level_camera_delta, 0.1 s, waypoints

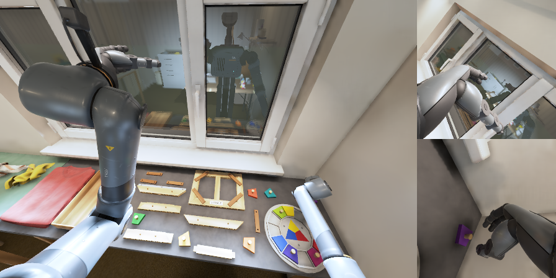R 566 681 397, 57 81 -10, 20 -1 98, 43, tips 17 17 123, 26 76 125, 6 77 125, -13 40 67. L -180 66 409, 52 8 85, 84 10 -53, 96, tips 17 13 122, 29 -106 123, 6 -107 125, -18 -107 121. Base. Camera 770, 0 63 78, 100 0 0

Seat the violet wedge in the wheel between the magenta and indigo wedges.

R504513504500500500501t500500500i500499501r500500499 L500500499500500500500 B500500500
